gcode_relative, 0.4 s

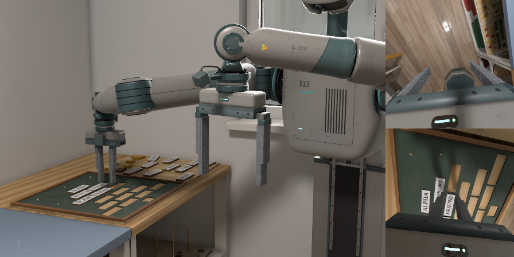R 315 -692 48, -1 0 -100, -27 96 0, 33. L 709 92 272, 0 0 -100, 0 -100 0, 128. Camera 1658 752 572, -77 -61 -18, -62 78 0

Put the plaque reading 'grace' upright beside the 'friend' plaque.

T1 G91 G1 X-99.7 Y-41.4 Z1.4 A0.2 B0.0 C3.5 S33.4
T2 G91 G1 X0.0 Y0.1 Z0.0
